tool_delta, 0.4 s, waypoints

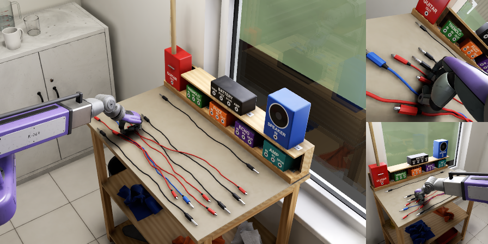R -218 1215 1531, -1 100 3, 84 0 55, 5, tips 17 30 104, 18 64 104, 6 36 86, -9 31 78, -19 32 70. Base. Camera 2053, 0 61 80, 100 0 0

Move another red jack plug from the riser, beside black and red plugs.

R500500484500500500501t500501500i499501501m500500500r500500500l501500501 B500500500
